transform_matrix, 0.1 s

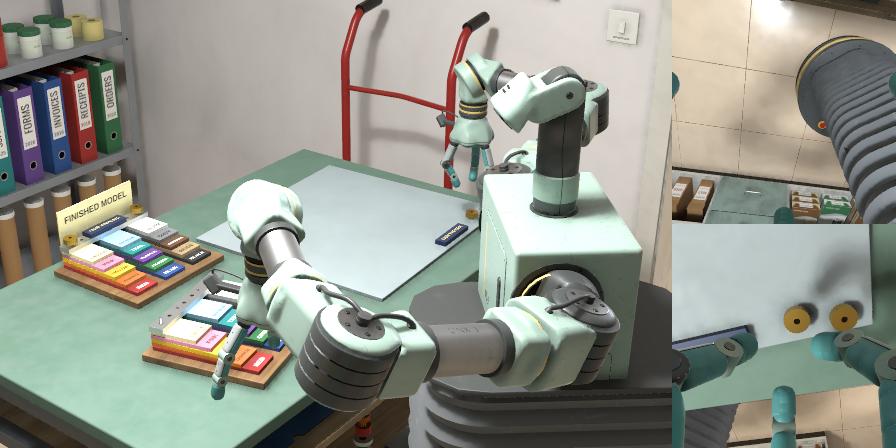R 23 -742 945, 0 1 -100, -99 -16 0, 42, tips 0 -29 146, 25 15 146, -25 14 146. L 428 149 1050, 0 0 -100, 0 -100 0, 142, tips 0 82 147, 71 -41 147, -71 -41 147. Base. Camera 369 1353 1840, -2 -90 -43, -100 3 -1
right matrix: 0.161 -0.987 0.003 0.023 -0.987 -0.161 0.007 -0.742 -0.007 -0.004 -1.000 0.945; gripper: 0.042; thumb: 0.000 -0.029 0.146; index: 0.025 0.015 0.146; middle: -0.025 0.014 0.146
left matrix: 1.000 0.001 -0.002 0.428 0.001 -1.000 0.001 0.149 -0.002 -0.001 -1.000 1.050; gripper: 0.142; thumb: 0.000 0.082 0.147; index: 0.071 -0.041 0.147; middle: -0.071 -0.041 0.147
base: 0.000 0.000 0.000

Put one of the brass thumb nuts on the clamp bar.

right matrix: 0.177 -0.984 -0.001 0.011 -0.984 -0.177 -0.001 -0.752 0.000 0.001 -1.000 0.912; index: 0.025 0.014 0.146
left matrix: 1.000 0.001 -0.002 0.428 0.001 -1.000 0.000 0.149 -0.002 0.000 -1.000 1.049
